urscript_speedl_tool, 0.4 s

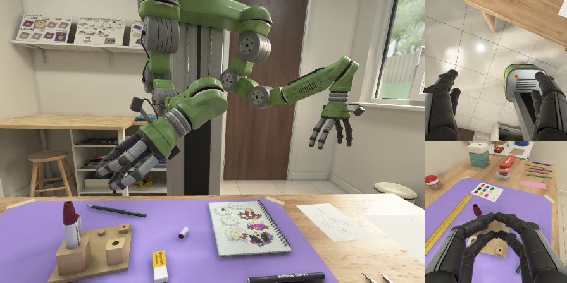R -190 161 378, -72 57 -40, -48 0 88, 0, tips 18 -8 146, 18 5 146, -18 9 147, -18 -8 147. L 437 169 752, 0 100 0, -92 0 -40, 126, tips 18 74 147, 18 -74 147, -18 -74 147, -18 74 147. Base. Camera 301, 1 23 97, 100 -3 0

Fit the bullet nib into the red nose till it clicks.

speedl(in_tool([0.139, -0.083, 0.060, 0.00, 0.00, 0.00]), a=5) # right
rq_move(255) # right
set_thumb([0.000, 0.000, 0.000]) # right
set_index([0.000, 0.000, 0.000]) # right
set_middle([0.000, 0.000, 0.000]) # right
set_ring([0.000, 0.000, 0.000]) # right
speedl(in_tool([0.000, 0.000, 0.000, 0.00, 0.00, 0.00]), a=5) # left
rq_move(0) # left
set_thumb([0.000, 0.000, 0.000]) # left
set_index([0.000, 0.000, 0.000]) # left
set_middle([0.000, 0.000, 0.000]) # left
set_ring([0.000, 0.000, 0.000]) # left
set_base([0.000, 0.000, 0.000])
